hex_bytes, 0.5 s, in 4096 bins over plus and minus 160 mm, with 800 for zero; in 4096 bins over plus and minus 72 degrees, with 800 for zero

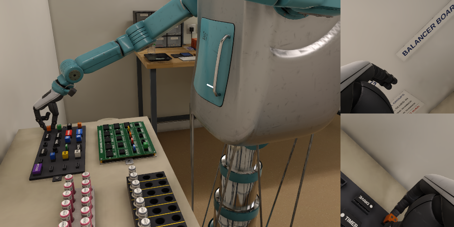R -443 443 925, 0 100 0, -97 0 -25, 2, tips 15 34 125, 16 60 126, 6 43 74. L -291 -30 637, 0 100 0, 97 0 25, 96, tips 15 12 123, 21 -106 124, 4 -106 125. Base. Camera 476, 0 39 92, 100 0 0

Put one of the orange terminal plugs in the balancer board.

7FD8097BE800800800FFF80C8677DB81778C7DB8018087BF800800800800800800000800800800800800800800800800800800800
